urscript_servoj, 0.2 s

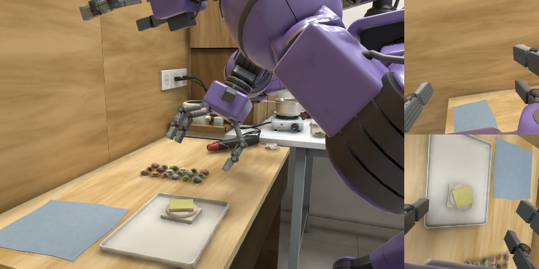R joints 106 32 -60 122 -128 92 15, 494 186 142, 39 38 -84, 92 -8 38, 128. L joints 26 82 48 133 58 -64 -131, 597 341 434, 97 -9 -22, -6 -99 13, 128. Torso joints 283. Camera 215 876 364, 35 -91 -23, -93 -36 0
servoj([1.8449, 0.5595, -1.0525, 2.1322, -2.2343, 1.5975, 0.2596]) # right
rq_move(0) # right
servoj([0.4515, 1.4386, 0.8408, 2.3209, 1.0164, -1.1184, -2.2860]) # left
rq_move(0) # left
set_torso([0.283])

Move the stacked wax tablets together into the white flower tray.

halt
